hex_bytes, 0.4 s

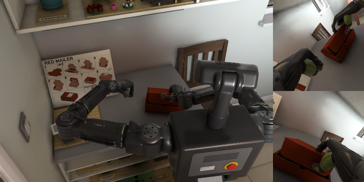R 170 887 950, -19 89 42, 14 -39 91, 44, tips 15 18 124, 24 75 125, 6 78 125, -10 41 62, -22 39 56. L -63 862 942, 16 97 21, -60 26 -75, 0, tips 14 -40 124, 23 -48 125, 6 -49 125, -10 -41 61, -21 -40 55. Base. Camera 1794, -2 66 75, 100 3 0

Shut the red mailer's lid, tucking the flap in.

7EC7B28517127FA7D8B47800800800800800800800800800800800800800800800800800800800800800FE7800800800800800800800800800800800800800800800800800800
